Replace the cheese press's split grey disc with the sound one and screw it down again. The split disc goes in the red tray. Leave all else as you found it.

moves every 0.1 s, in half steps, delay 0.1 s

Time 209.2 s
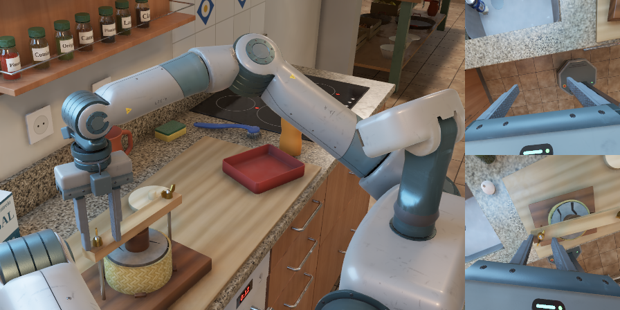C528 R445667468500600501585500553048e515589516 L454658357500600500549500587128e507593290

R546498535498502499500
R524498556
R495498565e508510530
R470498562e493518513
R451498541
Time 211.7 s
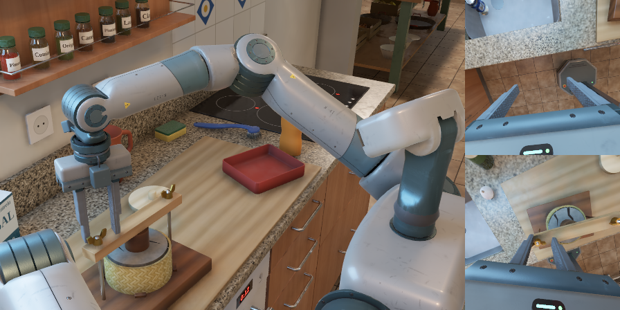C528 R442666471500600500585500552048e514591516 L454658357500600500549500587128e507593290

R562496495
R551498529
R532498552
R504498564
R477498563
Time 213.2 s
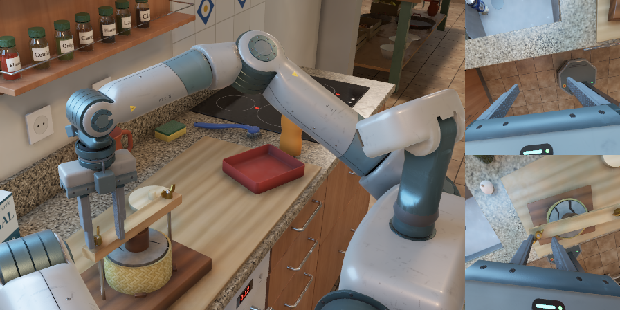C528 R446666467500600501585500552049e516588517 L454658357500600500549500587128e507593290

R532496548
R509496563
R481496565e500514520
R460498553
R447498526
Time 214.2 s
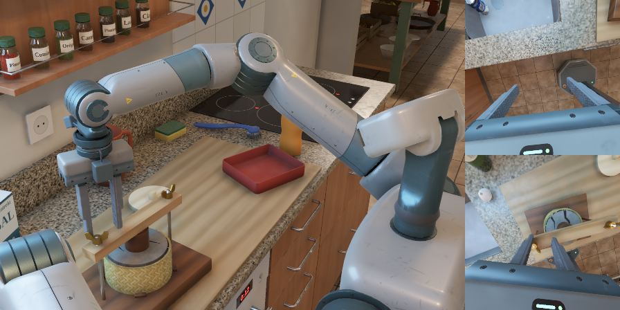C528 R441665474501600500585499552048e514592517 L454658357500600500549500587128e507593290

R556498456e517474500
R552498483
R501500508
R452504520
R442504515
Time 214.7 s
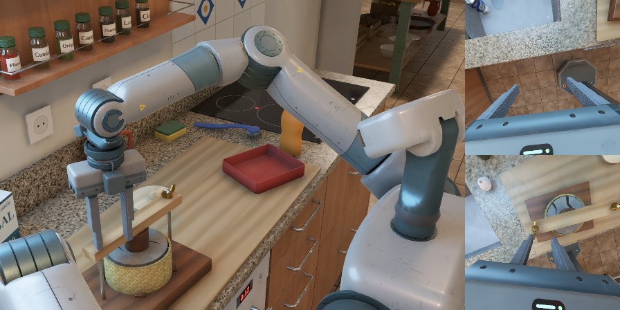C528 R446665468500600500585500552048e515590516 L455658357500600500549500587128e507593290

R464504509
hold
hold
hold
R504496501500500500460
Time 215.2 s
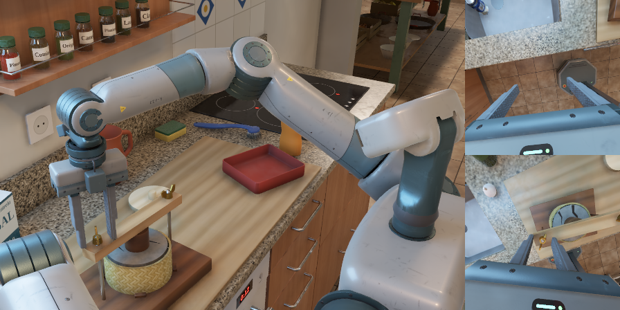C528 R440666470500600500585500552048e512593514 L454658357500600500549500587128e507593290

R500498500500500500460
R500500500500500500461
hold
hold
R503496502500494500500
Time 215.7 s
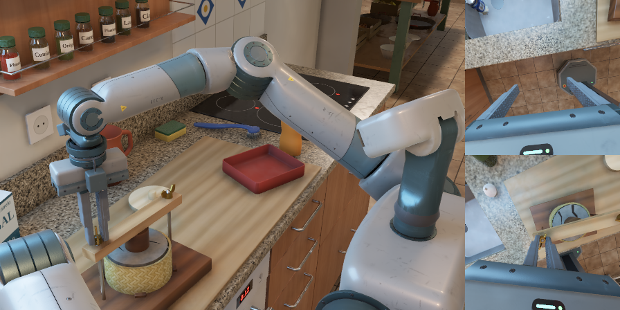C528 R439666469500600500585500552017e512593514 L454658357500600500549500587128e507593290

R503490502500484500500
R502488501500482500500
hold
hold
hold
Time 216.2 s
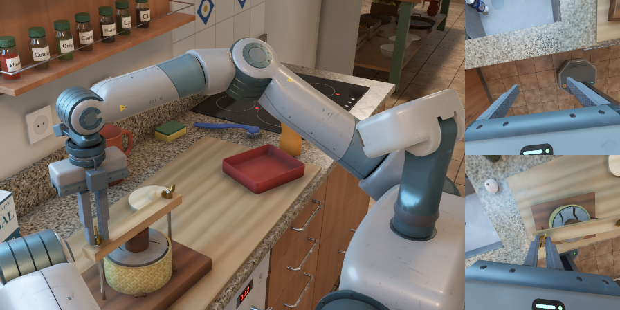C528 R439665470501600500581499559016e512593514 L454658357500600500549500587128e507593290

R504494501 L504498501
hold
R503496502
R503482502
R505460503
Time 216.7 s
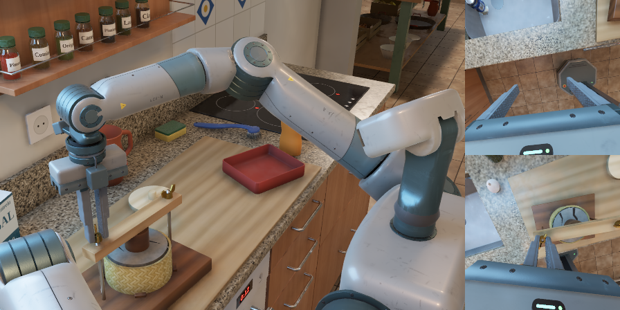C528 R439664470500600500581500559016e512593514 L454658357500600500549500587128e507593290

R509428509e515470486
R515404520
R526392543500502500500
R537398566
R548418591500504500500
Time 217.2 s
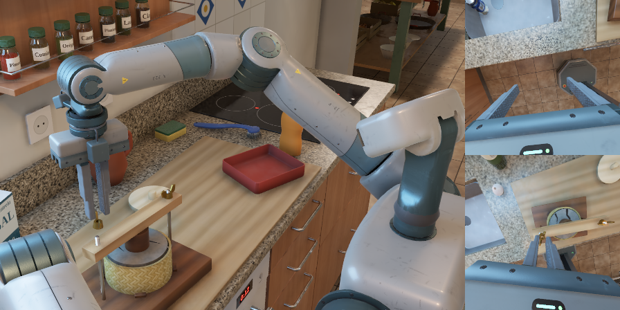C528 R442648474500600500581500559006e518585515 L454658357500600500549500587128e507593290

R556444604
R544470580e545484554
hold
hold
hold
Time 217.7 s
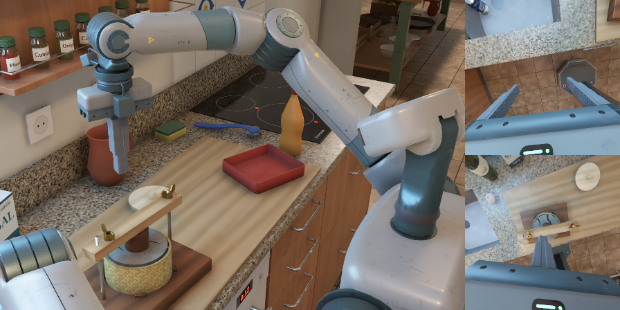C528 R450639490500600500582500558000e526581525 L455658358500600500549500587128e507593290

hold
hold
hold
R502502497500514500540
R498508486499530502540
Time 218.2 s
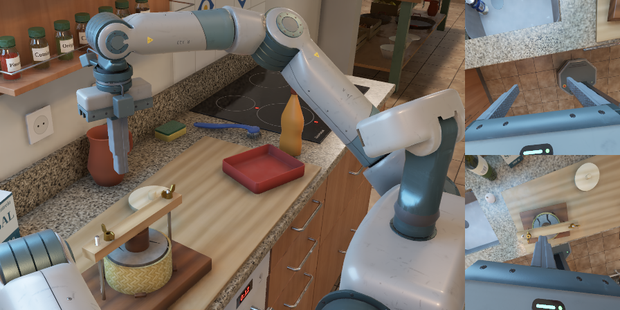C528 R449639489500600500582500557000e526581525 L454658357500600500549500587128e507593290

R493520473499560502540
R490528463500584500528
R487536459500604500500e485488452
R487540456500614500500e485486445
R487544456500618500500e485488445
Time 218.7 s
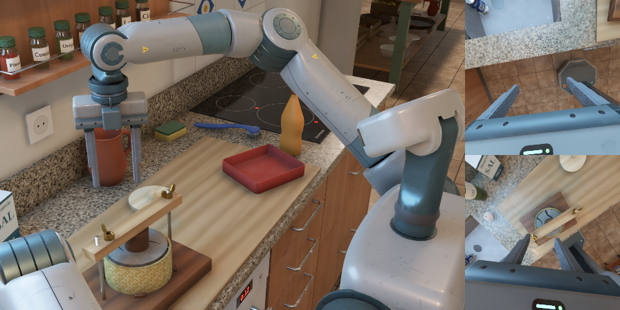C528 R447644483500600500600500508066e524579518 L454658357500600500549500587128e507593290

R487546459499618502500e485490445
R490548469499610502500
R495546477499598502500
R498540486500568500500
R502534494500538500500
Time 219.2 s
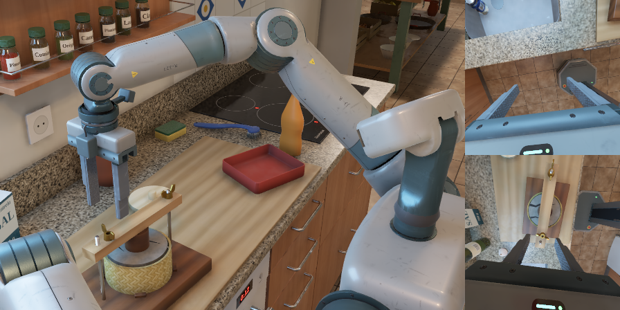C528 R444654475500600500575500433066e522577509 L454658357500600500549500587128e507593290

R503522500
R503510500499504502500
hold
hold
hold
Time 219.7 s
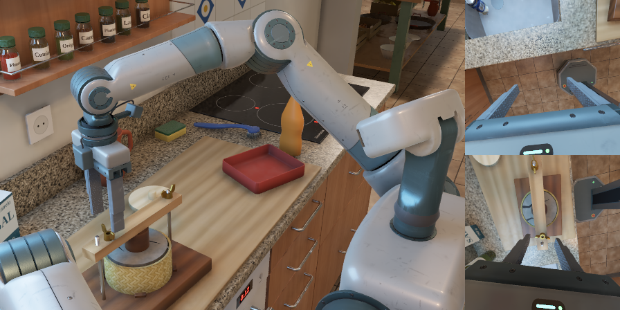C528 R444658475500600500567500426066e522578509 L454658357500600500549500587128e507593290

hold
hold
R502498501
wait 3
R503508500500502500500
R503518500501504498500
R503532500
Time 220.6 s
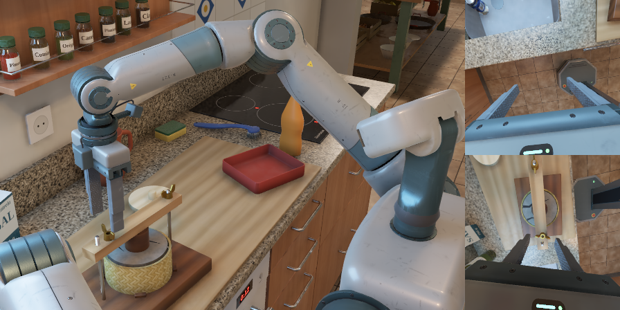C528 R444659475500600500567500425066e521578508 L454658357500600500549500587128e507593290

R503540500500504500500
R503540500
R504532501e492508497
R504518501e495504494
Re495502494
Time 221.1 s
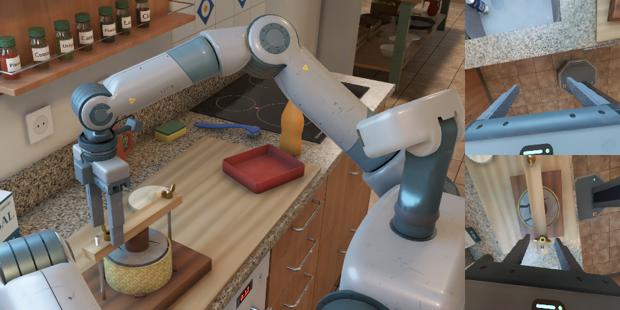C528 R444667474500600500565500424066e520580508 L454658357500600500549500587128e507593290

hold
hold
R503498502500500500460
R503498502500500500460
R503498502502500501460
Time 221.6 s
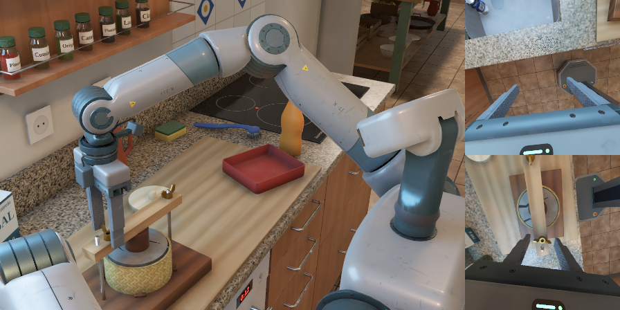C528 R444667474500600500565500424045e520580508 L454658357500600500549500587128e507593290

R502498501502500501490
R503490500500500500490
R503476500500500500490
R505450503
R507422507500502500500
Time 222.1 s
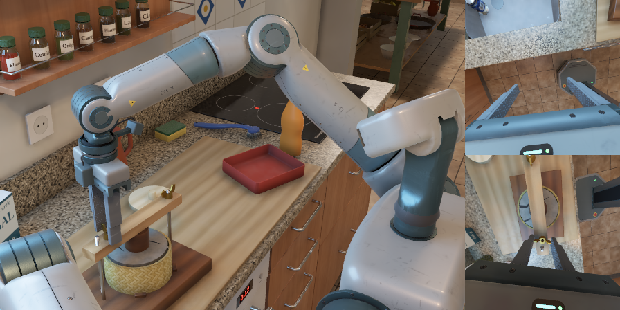C528 R443665474500600500565500424044e520579508 L454658357500600500549500587128e507593290

R515398520500506500500
R524388539500508500500
R538396564500508500500e547462526
R549414586500508500500e557464543
R558440605500508500500e565470561
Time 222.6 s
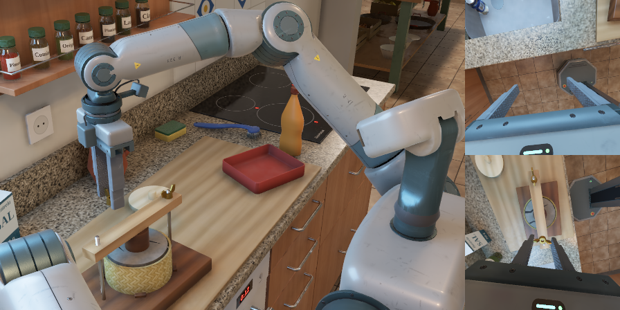C528 R447645482500600500562500421044e529571512 L454658357500600500549500587128e507593290

R564468617500508500500e565480574
R566494621500508500500e563498591
R567516619e559514603
R565534615501508498500
R561552610501508498500
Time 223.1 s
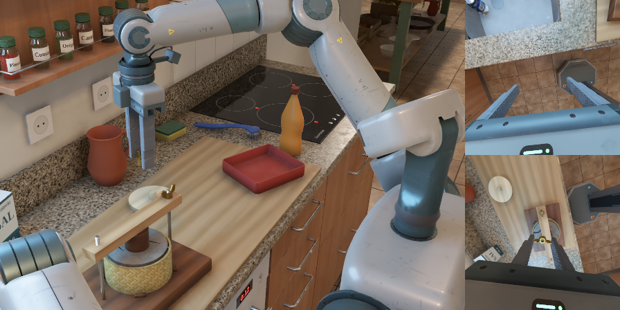C528 R460641506499600500558500418044e544570532 L454658357500600500549500587128e507593290

R559568603501508498500e546542597
R555580596500508500500e542552596
R549592589500508500500e536566597
R545600581500508500500e531570588
R539610572500508500500
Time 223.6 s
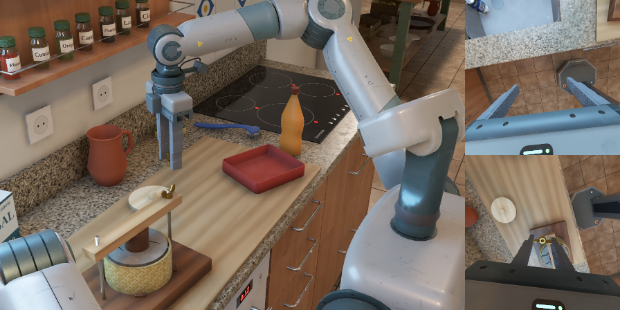C528 R472657527500600500552500415044e554581552 L454658357500600500549500587128e507593290

R535616562500508500500e516574570
R530622551500508500500e510580566
R526626543500508500500e502578556
R520630534500508500500e497584549
R516632526500508500500e489590543
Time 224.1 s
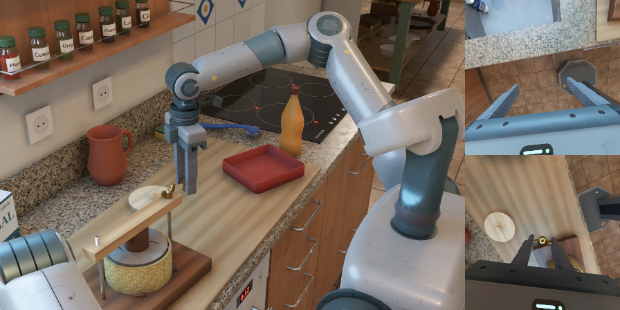C528 R478683539500600500547500412044e556597566 L454658357500600500549500587128e506593290

R513626516500506500500
R509610509499506502500
R507586505
R504562501
R503538500
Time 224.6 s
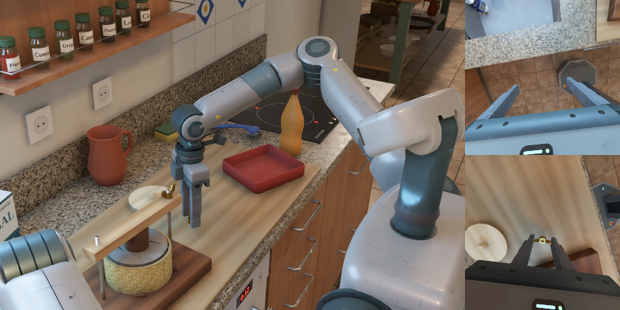C528 R479708542500600499543499410044e554611571 L454658357500600500549500587128e507593290

R503518500502500501500
R502506501502500501518
hold
hold
hold
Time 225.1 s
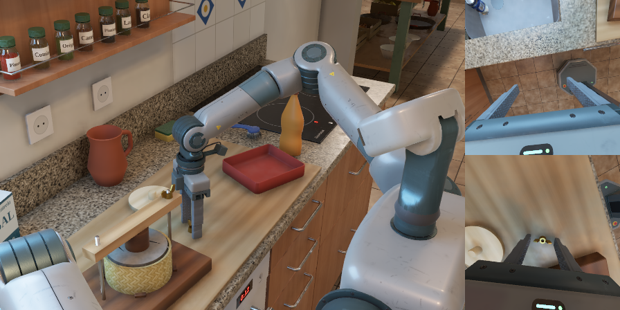C528 R479711542500600500543500410062e553612571 L454658357500600500549500587128e507593290

hold
R503498500
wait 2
R503484500
R503466500
R501438498500494500500e509470491
R501414496500488500500e511460488
R496392485500480500500e510452483
R494378474500472500500e505450479
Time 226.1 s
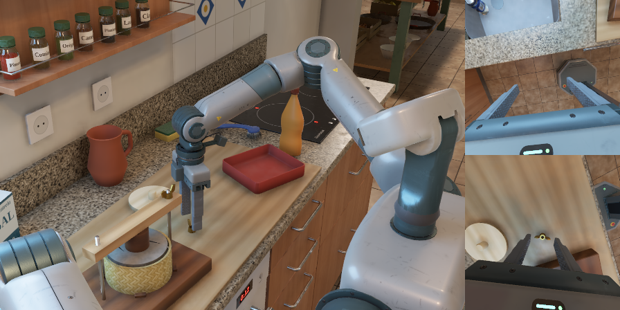C528 R479701542500600500547500412062e556606570 L454658357500600500549500587128e507593290

R489374460500468500500e494448471
R484376450498466499494e486448465
R479382436498466499500
R475386428500466500500
R474392420500466500500
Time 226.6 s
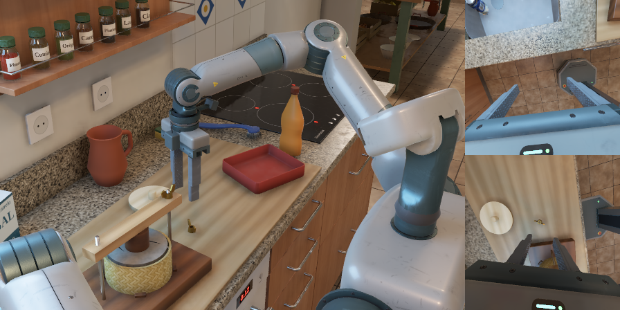C528 R476675532500600500566500425056e553594563 L454658357500600500549500587128e507593290

R474398415500468500500
R475416418500470500500
R478438428500476500500e460470449
R486474451500484500500e470484466
R494502474e482498484
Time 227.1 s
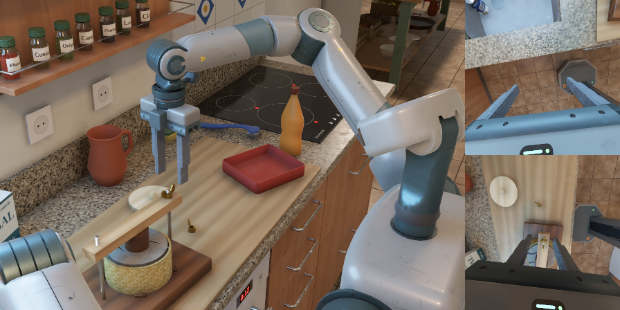C528 R470657515500600500581500441056e546587552 L454658357500600500549500587128e506593290

R501514491e490508497
R503510500e494506501
hold
hold
hold
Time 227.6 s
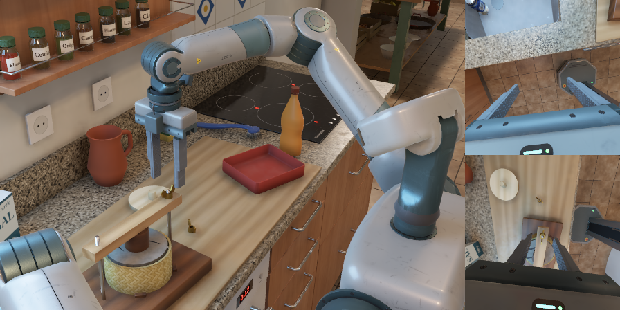C528 R469658513500600500582500443056e545587552 L454658357500600500549500587128e507593290

hold
R504508501
R504518501
R504532501
R504540501
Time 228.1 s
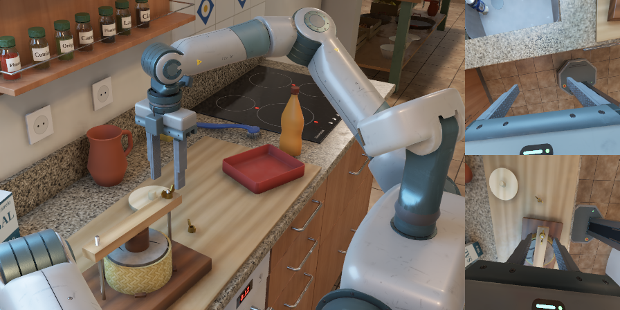C528 R469660513500600500582500443056e544588552 L454658357500600500549500587128e506593290

R504540501
R503532500
R503518502
hold
hold
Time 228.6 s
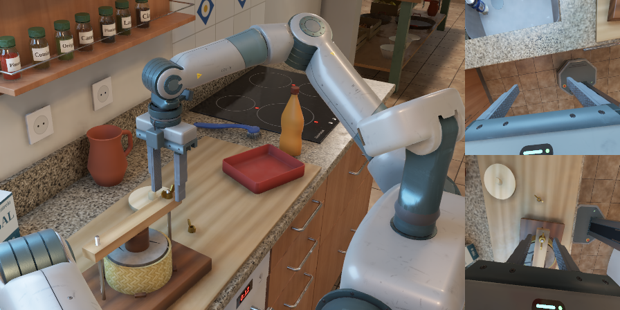C528 R469667513500600500582500443056e543591554 L454658357500600500549500587128e507593290

R503500500
R503500500500498500460
R503498500500498500460
R503498500500500500460
hold
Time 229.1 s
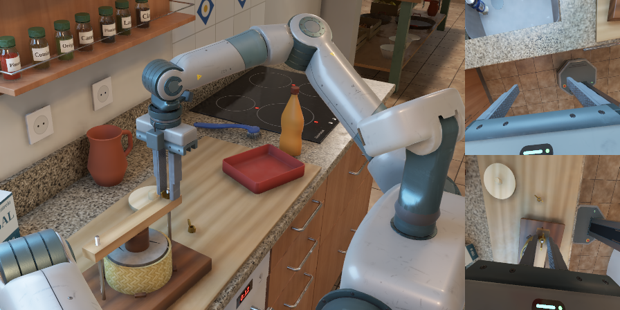C528 R469667513500600500583500444018e543591554 L454658357500600500549500587128e506593290

hold
hold
R504498501499478502500
R504498501498436499500e496518509
R504498501498398499500
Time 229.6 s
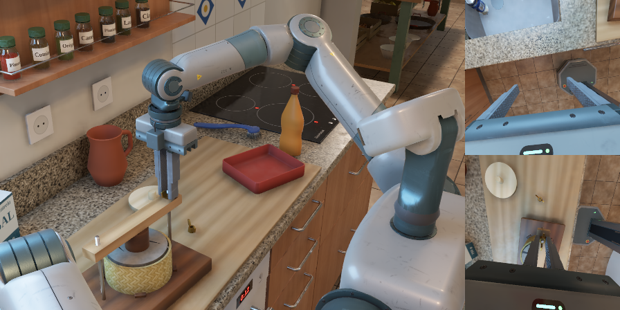C528 R469667513500600500589500454017e543592555 L454658357500600500549500587128e507593290

R504498501498376499500
R504500501500370500500e487540518
R504500501500368500500
R504500501500392500500
R503500500500432500500
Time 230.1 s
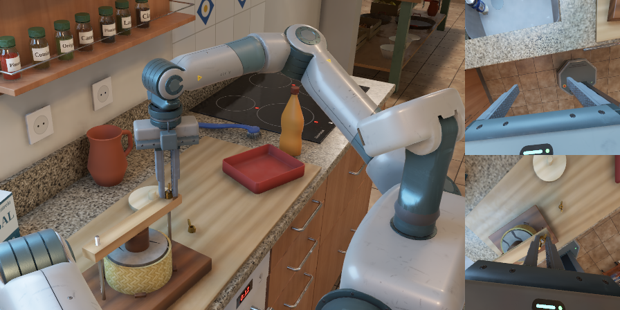C528 R469667513500600500591500541017e541600558 L454658357500600500549500587128e507593290

hold
hold
hold
hold
R504500501498500499532
hold
